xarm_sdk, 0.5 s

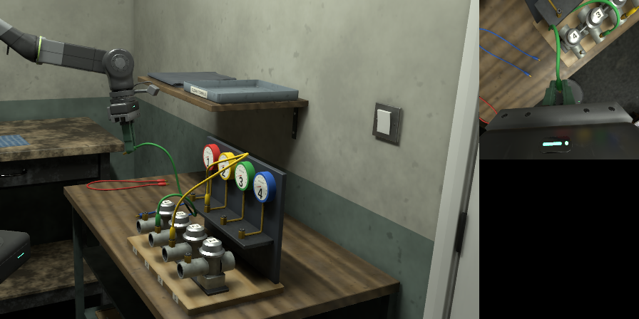R 483 104 261, 17 -7 -98, 3 -100 7, 11. Base. Camera 954 -1321 648, -12 96 -27, 99 13 5
arm.set_servo_cartesian([483.1, 103.8, 261.1, 175.7, -9.8, 2.4])
arm.set_gripper_position(89)
base.move(0.0, 0.0, 0.0)

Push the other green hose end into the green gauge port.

arm.set_servo_cartesian([398.0, 53.2, 270.8, 176.2, -7.9, 7.4])
arm.set_gripper_position(0)
base.move(0.2, -0.1, 0.0)
